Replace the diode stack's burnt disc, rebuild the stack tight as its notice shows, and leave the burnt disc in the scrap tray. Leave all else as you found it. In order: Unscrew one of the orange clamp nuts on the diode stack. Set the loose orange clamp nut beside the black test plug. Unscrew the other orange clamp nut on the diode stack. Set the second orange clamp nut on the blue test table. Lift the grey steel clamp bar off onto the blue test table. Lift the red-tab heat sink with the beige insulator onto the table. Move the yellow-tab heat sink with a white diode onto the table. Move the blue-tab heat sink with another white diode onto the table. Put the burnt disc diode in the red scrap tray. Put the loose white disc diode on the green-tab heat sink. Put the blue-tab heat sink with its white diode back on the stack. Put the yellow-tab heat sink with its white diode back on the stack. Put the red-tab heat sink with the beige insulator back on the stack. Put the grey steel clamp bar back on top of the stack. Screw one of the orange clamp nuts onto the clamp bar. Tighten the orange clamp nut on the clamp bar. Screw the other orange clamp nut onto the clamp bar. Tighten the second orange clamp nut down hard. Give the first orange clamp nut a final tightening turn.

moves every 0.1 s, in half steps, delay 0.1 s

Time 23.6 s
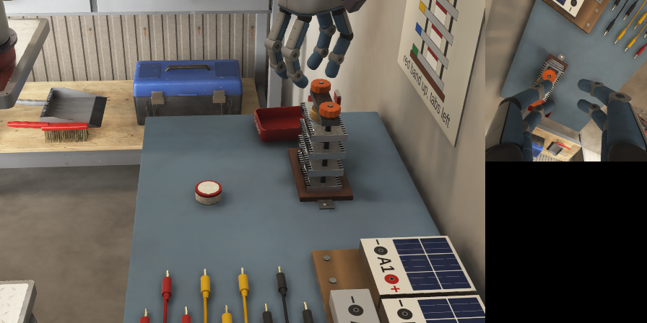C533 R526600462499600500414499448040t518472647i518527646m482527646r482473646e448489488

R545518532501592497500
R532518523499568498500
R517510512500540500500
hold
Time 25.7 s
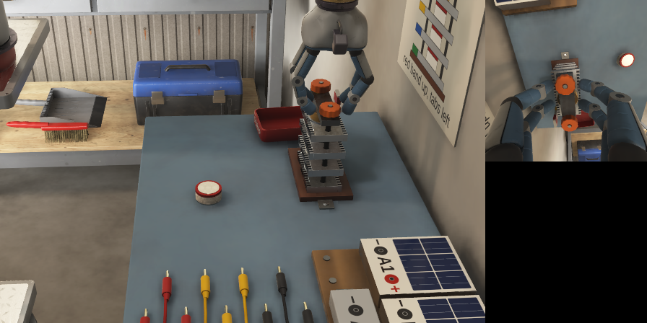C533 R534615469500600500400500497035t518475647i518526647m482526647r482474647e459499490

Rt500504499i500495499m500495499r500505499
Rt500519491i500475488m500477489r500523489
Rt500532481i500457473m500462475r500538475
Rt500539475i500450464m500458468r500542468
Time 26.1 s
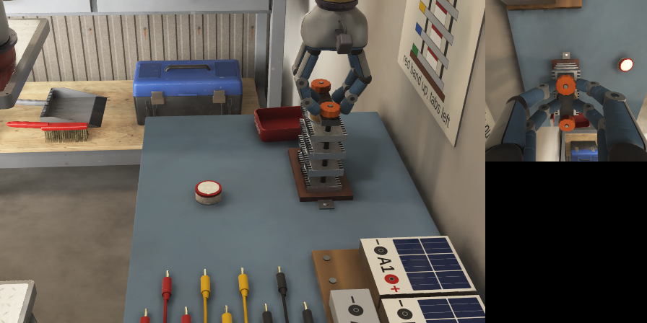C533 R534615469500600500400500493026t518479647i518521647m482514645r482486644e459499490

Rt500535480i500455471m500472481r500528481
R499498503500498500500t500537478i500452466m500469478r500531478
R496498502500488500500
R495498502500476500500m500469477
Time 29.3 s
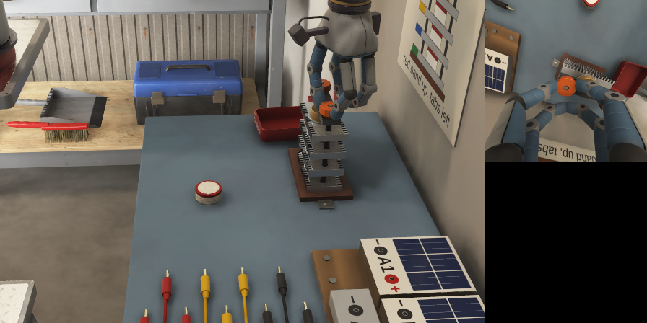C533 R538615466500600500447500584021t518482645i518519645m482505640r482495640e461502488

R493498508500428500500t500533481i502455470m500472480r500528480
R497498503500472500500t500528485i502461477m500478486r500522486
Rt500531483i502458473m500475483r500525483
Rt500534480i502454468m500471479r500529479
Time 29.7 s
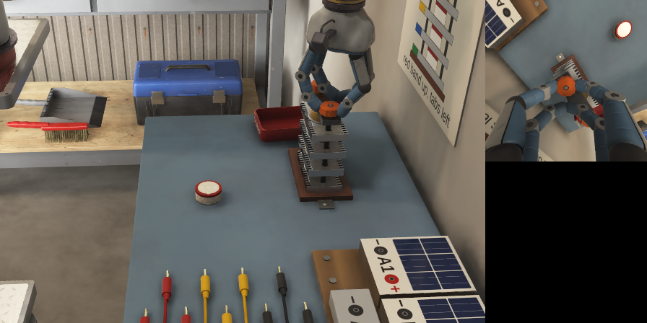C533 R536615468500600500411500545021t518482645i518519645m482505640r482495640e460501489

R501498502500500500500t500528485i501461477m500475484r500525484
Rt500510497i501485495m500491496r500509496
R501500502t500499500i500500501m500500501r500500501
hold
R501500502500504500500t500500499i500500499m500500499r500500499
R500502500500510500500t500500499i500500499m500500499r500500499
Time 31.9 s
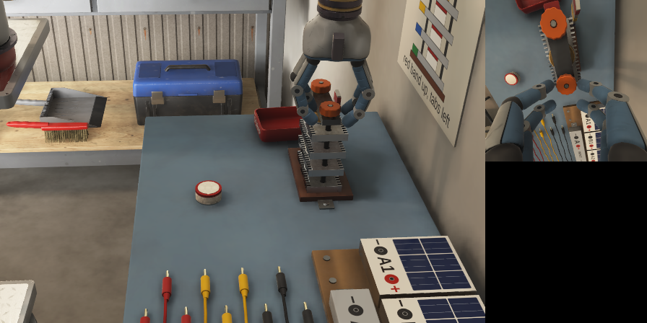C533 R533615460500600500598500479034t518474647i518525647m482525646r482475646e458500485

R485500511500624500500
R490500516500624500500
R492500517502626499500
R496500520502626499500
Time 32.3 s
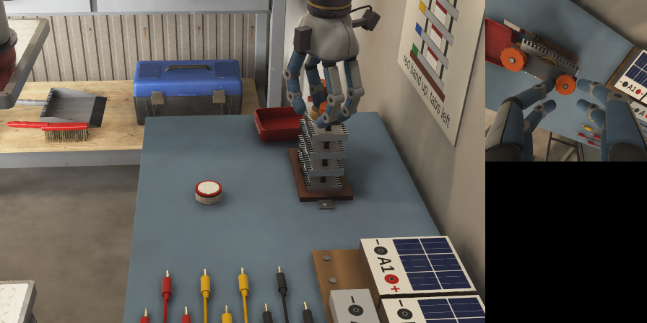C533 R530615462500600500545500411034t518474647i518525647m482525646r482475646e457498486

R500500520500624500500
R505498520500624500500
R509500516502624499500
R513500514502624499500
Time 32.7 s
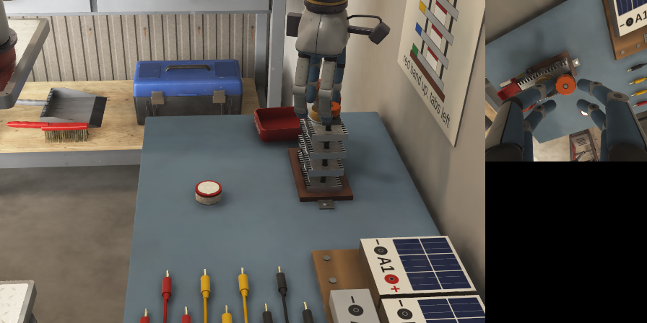C533 R530615466500600500459500409034t518474647i518525647m482525646r482475646e456497488

R516500510502624499500
R517500508502624499500
R517500503502616499500
R512502501501576502500
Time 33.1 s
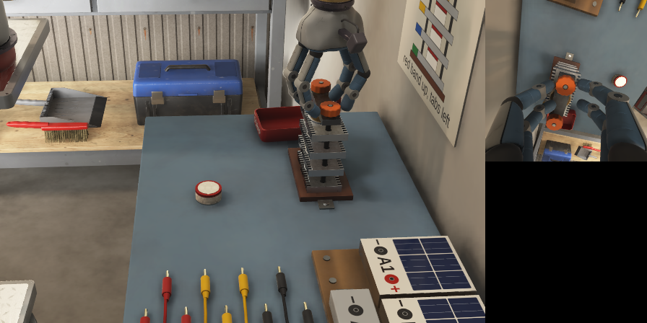C533 R533615468501600500403501475034t518474647i518525647m482525646r482475646e458498489

R504500500
hold
hold
Rt500504500i500496500m500497500r500503500
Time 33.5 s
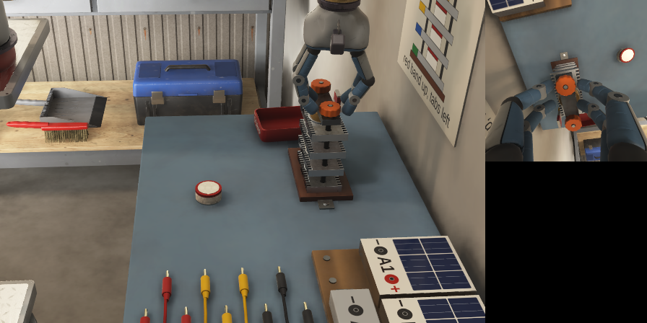C533 R535615468500600500400500508034t518474647i518525647m482525646r482475646e459499490

R499500503t500505500i500495500m500496500r500504500
Rt500505500i500495500
R500500500500498500500t500500499i500495500m500496501r500504501
R497500499500486500500i500499500m500496501r500504501
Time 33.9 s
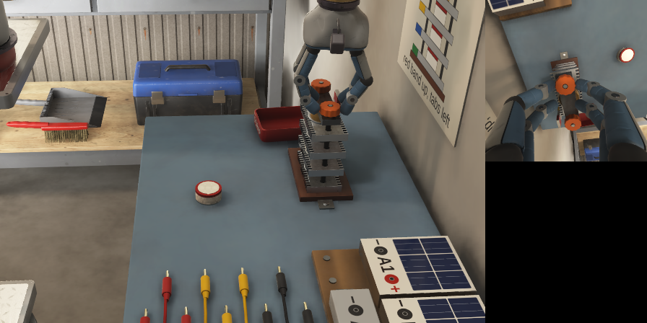C533 R535615469500600500400500508028t519477647i518522647m482522646r482478646e459499490

R496500500500468500500t500505499i500494498m500496499r500504499
R490500498499432498500t500512497i500485495m500488495r500512495
R485500496500398500500t500518494i500476490m500480491r500520491
R483500492500380500500t500518493i500475489m500481491r500519491
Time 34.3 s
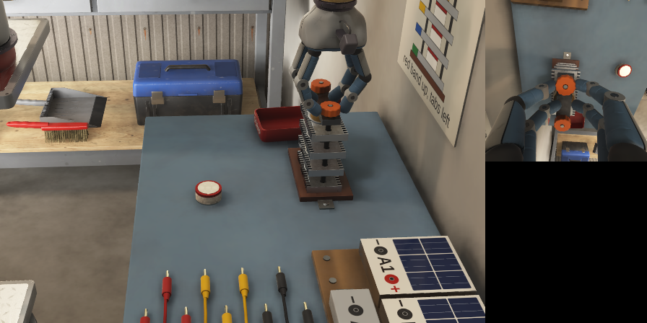C533 R533615468501600500404500473024t519479646i518520647m482513644r482487644e458499490

R484500490498376501500t500519493i500474489m500487494r500513494
R487498486497376499500t499514496i500482493m500498500r500502500
R491498484498376501500t499512497i500484495m500500501r500500501
R494498483500376500500t499509498i500486496m500503502r500497502
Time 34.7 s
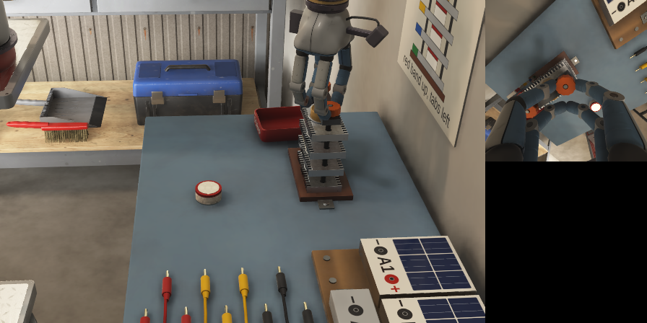C533 R530615466501600500460500409023t519480647i518519647m482506642r482494642e457497489

R498500481500376500500t500510497i500485495m500501501r500499501
R502500481498376501500t500507497i500489496m500504501r500496501
R506500484498376501500
R509500487498376501500t499507498m500504501r500496501
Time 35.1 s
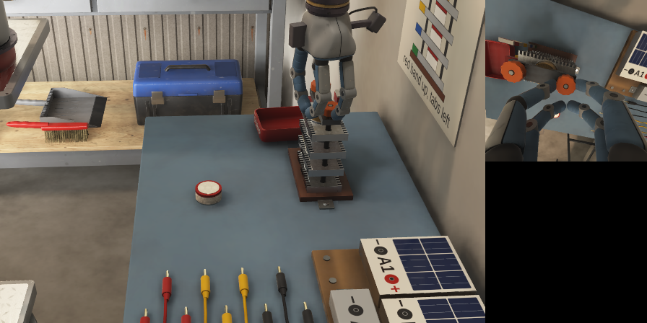C533 R530615462500600500545500411024t519480647i518520647m482509643r482491643e456498487

R514500487498376501500t499504499i500491497m500505502r500495502
R516500491498376501500t499506498i500488496m500501500r500499500
R517500494500376500500t500507497i500486495m500498499r500502499
R517500499500376500500t500506498i500488496m500499499r500501499
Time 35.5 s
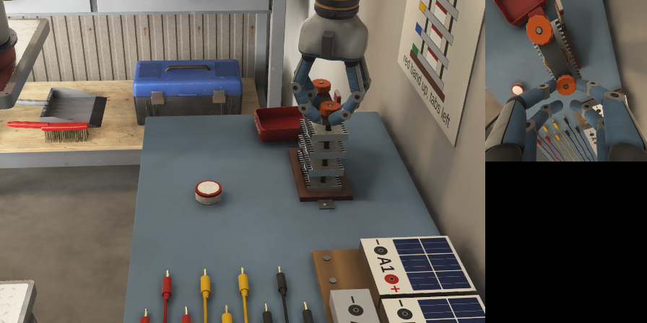C533 R533615460500600500598500479024t518480647i518521647m482513644r482487644e458500485

R519500502500376500500t500507498i500486495m500498499r500502499
R517500508498376501500t500508498i500485495m500497500r500503500
R514500511497376499500t500510497i500482494m500495499r500505499
R511500515499376498500t500508498i500486496m500499500r500501500
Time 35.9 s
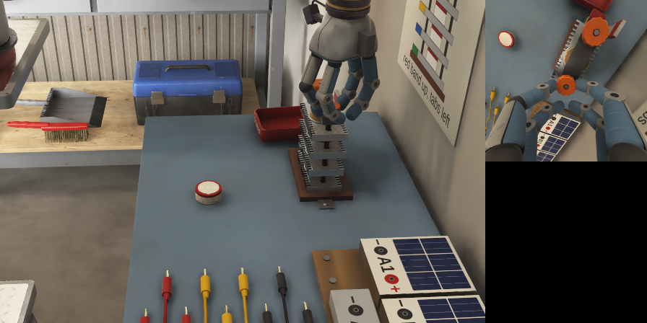C533 R537615461500600500578500563024t519480647i518520647m482510643r482490643e460502485

R509500516500376500500
R504500518498376501500m500501500r500499500
R500500520498376501500i500486495
R496500520498376501500t500507498i500489497m500503501r500497501
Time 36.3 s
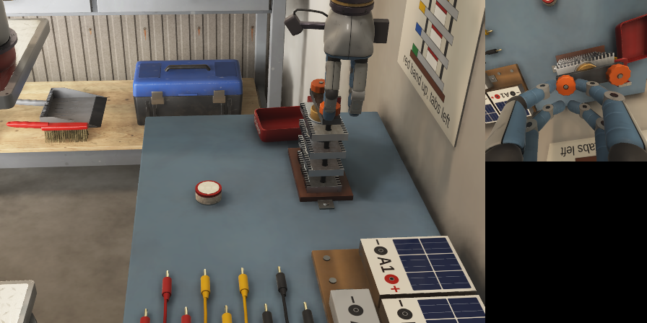C533 R539615464500600500500500600024t519480647i518520647m482509643r482491643e461503487

R493500519500376500500
R490500516500376500500i500489496m500502500r500498500
R488500512500386500500t500509497i500488496m500499500r500501500
R490500507500426500500i500487495m500497499r500503499
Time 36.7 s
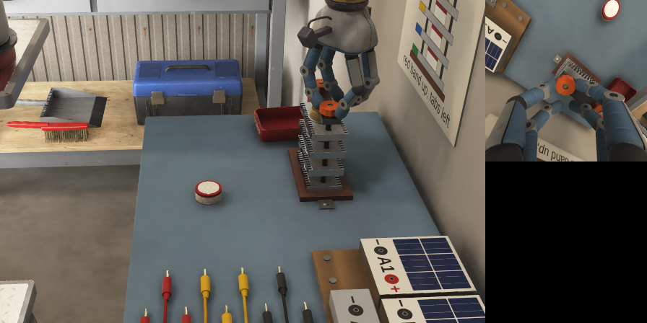C533 R537615468500600500423500564024t519479647i518520647m482511644r482489644e460501489

R495500502500470500500t499511496i501485494m500496498r500504498
Rt499509497i501487496m500499500r500501500
R500500500t499506498i501492498m500504502r500495502
Rt500504499i500495499m500505502r500495502
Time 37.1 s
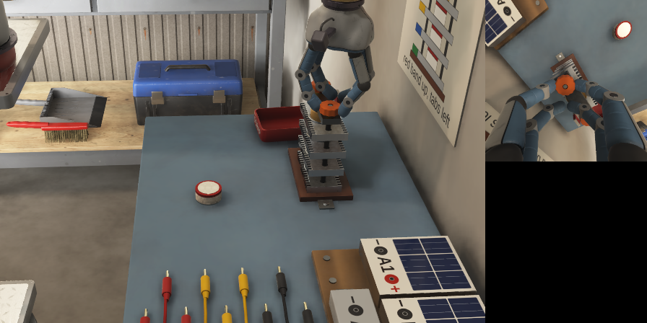C533 R536615468500600500411500545024t518479647i518519647m482509643r482491643e460500489

Rt500502500i500498500m500501500r500499500
R500502500500502500500t501500500i500500499m500497498r500503498
R502502499500510500500i500500499m500497498r500503498
R504502498500524500500t500499499i500500499m500499499r500501499
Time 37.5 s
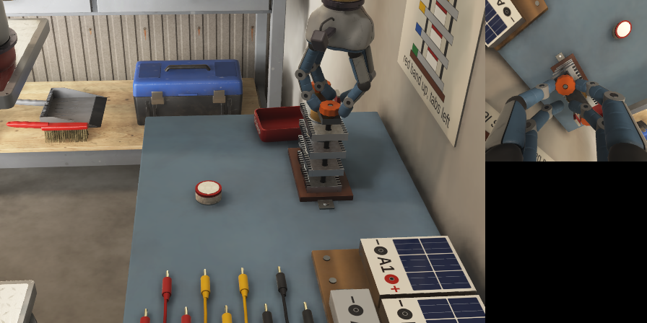C533 R536615468500600500411500546027t519478648i518521647m482510643r482489643e460500489

R506500495500562500500i500501500m500501500r500499500
R510500489500600500500t500497500i500503500m500503500r500497500
R510500484502620499500t500495500i500506500m500510502r500491502
R510500482502624499500t500496500i500505500m500512503r500489503
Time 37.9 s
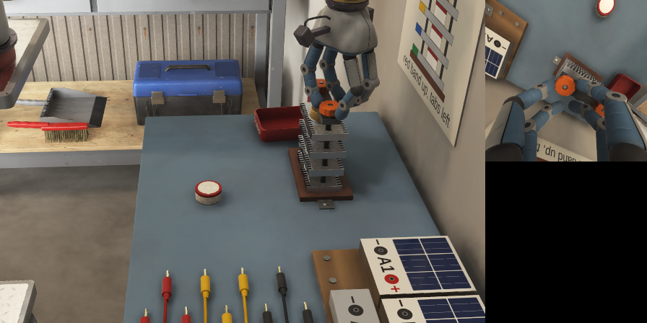C533 R538615467500600500446500584031t519476647i518523647m482511643r482488643e460501489

R502500481502626499500t500499500i500502500m500511503r500489503
R498500481500624500500t500502500m500507502r500492502
R494500483500624500500m500504501
R493500484502624499500m500503501
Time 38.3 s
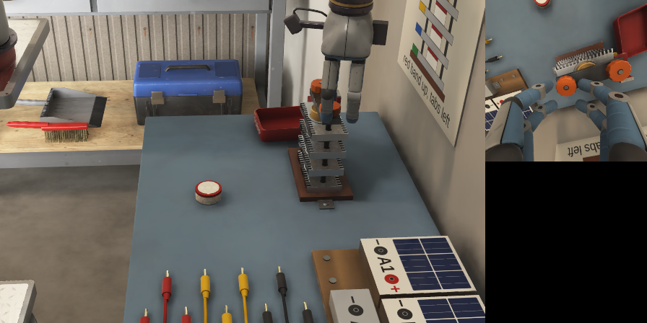C533 R538615463500600500531500595036t519474647i518526647m482523646r482477646e461502487

R489500485502626499500
R486498489502624499500
R482500495502624499500
R480500496502624499500r500499501
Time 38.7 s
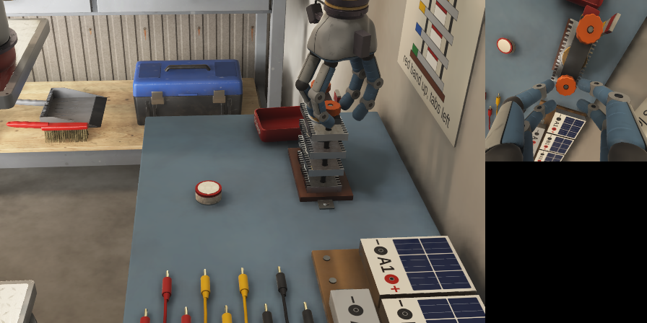C533 R536615460500600500594500535035t519475647i518526647m482525647r482475646e460502485

R482500499501624502500
R482500504501624502500
R483500510502626499500
R484500514502626499500
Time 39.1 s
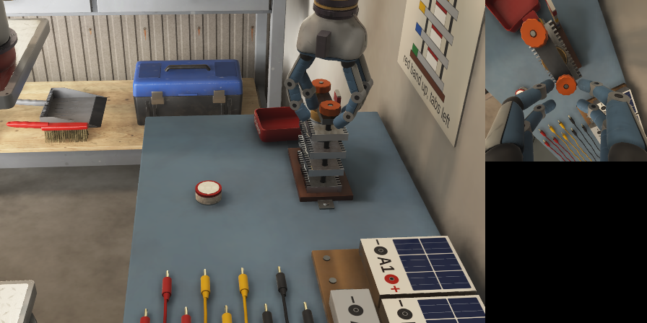C533 R532615460500600500586500449035t519475647i518526647m482525647r482474647e458500485

R490500516500624500500
R492502517500624500500
R498500519502624499500
R502500519502624499500
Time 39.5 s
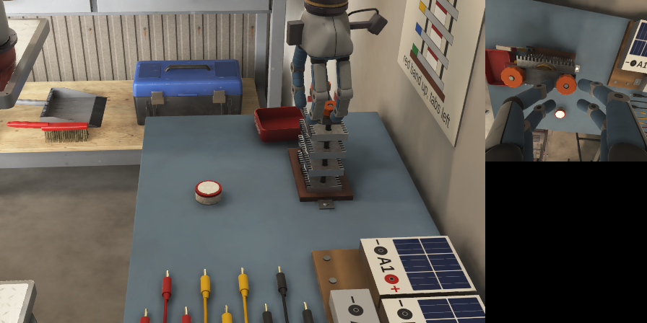C533 R530615464500600500513500401035t519475647i518526647m482525647r482474647e456497487

R506500517502624499500
R507500516500624500500
R511500515500624500500
R515500513502624499500
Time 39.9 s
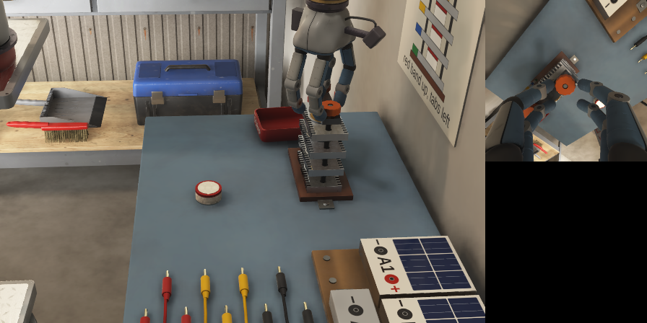C533 R531615467500600500431500427035t519475647i518526647m482525647r482474647e457497489

R519500507502626499500
R517500503503618501500
R512500501501574502500
R504500500500530500500
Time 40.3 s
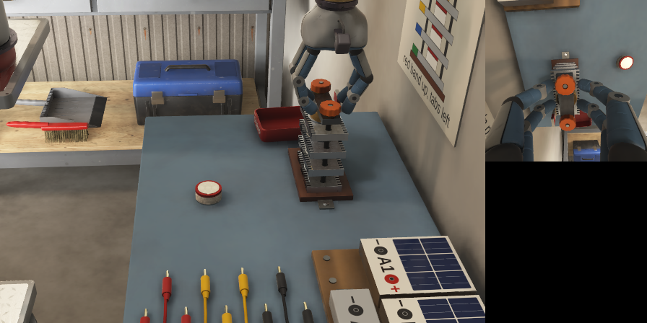C533 R534615469500600500400500503035t519475647i518526647m482525647r482474647e459499490

hold
hold
Rt500503500i500498500m500498500r500503500
R501500497500498500500t500506500i500495500m500495500r500506500
Rt500506500i500495500
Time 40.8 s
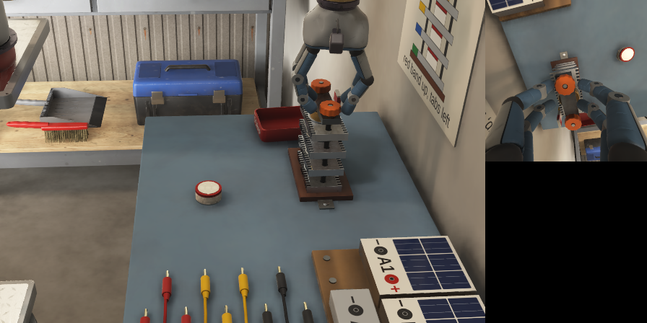C533 R535615469500600500400500509034t519475647i518526647m482525647r482475647e459499490

R499500498500496500500t500505500i500495500m500495500r500506500
R496500502500486500500t500503499i500498499m500499499r500502499
R494500501500468500500t500509496i500489496m500491496r500510496
R488500499500432500500t500515493i500481492m500483493r500518492
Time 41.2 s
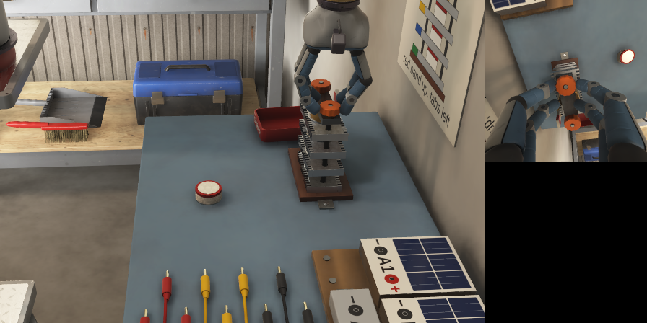C533 R535615468500600500400500504027t519479648i518522647m482520646r482481647e459499490

R485500496500398500500t499519492i500476490m500479491r500521490
R483498492498380501500m500485494r500515494
R484498490498376501500t499519493i500476491
R487498486498376501500t500519493
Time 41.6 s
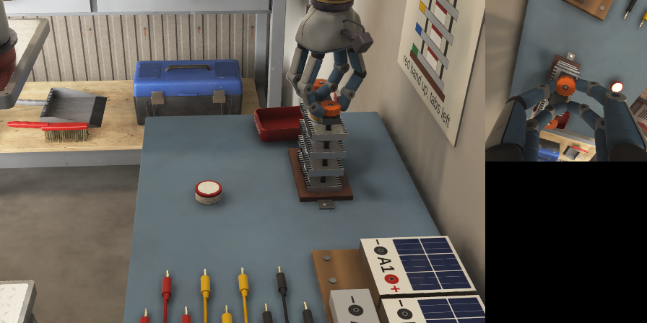C533 R532615468500600500417500444024t518480646i518520646m482507641r482495641e457498489

R490498483500378500500
R494498481500378500500t500517493i500478491m500492497r500507497
R497498479500376500500t500515494i500480492m500494498r500505498
R502498481497376499500t500514495i500482494m500496499r500503499
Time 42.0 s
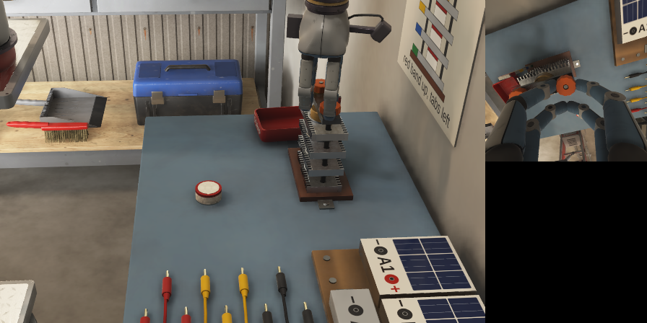C533 R530615465500600500491500400024t519480647i518520646m482507641r482495641e456497488

R507498481497376499500t500513495i500483494m500498499r500502499
R510498484498376501500t500512496i500485495r500501500
R513500485500376500500t500511496i500486495m500499500r500499500
R516500491500376500500m500500501
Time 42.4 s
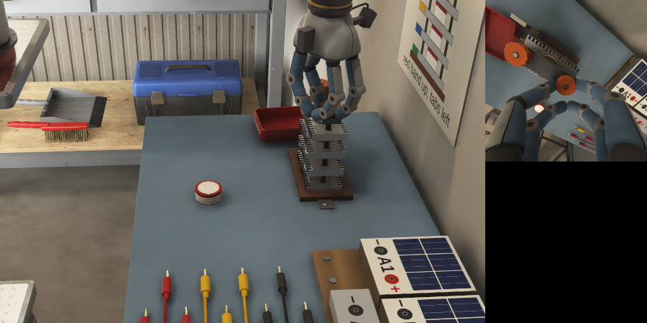C533 R531615461500600500572500431024t519480647i518521646m482508642r482494642e457499486

R517498494498376501500t500510496i500487495m500501500
R519498498498376501500t499510497
R518498501500376500500t499509497i500487496m500502500r500498501
R518500505500376500500t500511497i500484495m500498500r500501500
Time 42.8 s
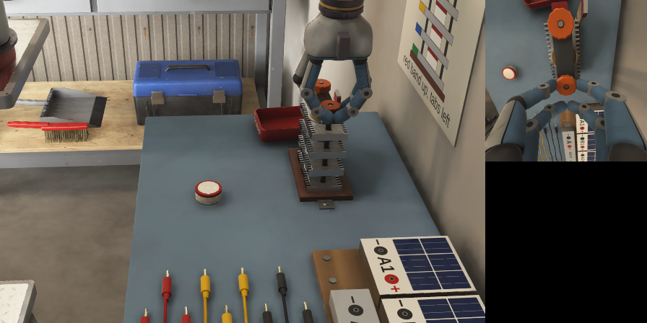C533 R535615460500600500599500512025t519481647i518522646m482508643r482493642e459501485

R516498510499376498500t500512496i500482494m500496499r500503499
R513498514497376499500
R509498516498376501500t500510496i500484495m500499499r500502499
R506500517498376501500t500507497i500488496m500503501r500497501
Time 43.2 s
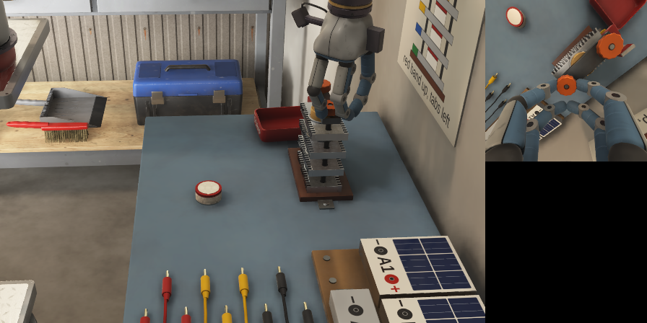C533 R538615462500600500553500585024t519481647i518522646m482507642r482494642e461502486

R502500519500378500500
R498498519500378500500t500505498i500493498m500507502r500493502
R492500517498376501500i500492498m500505502r500495502
R490500516498376501500t500508498i500488497m500499500r500501500
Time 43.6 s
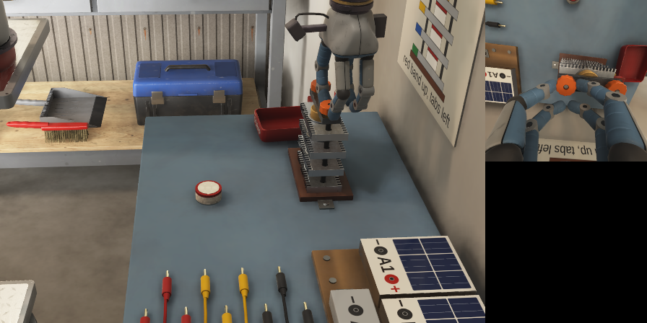C533 R539615465500600500468500595025t519480647i518522646m482510643r482491643e461502488

R486500513500384500500t500512496i500483494m500493497r500507497
R490500507500426500500t500515494i500480492m500489495r500512495
R496500502500470500500t499516494i500479492m500491496
Rt499515494i500481493m500495498r500505498
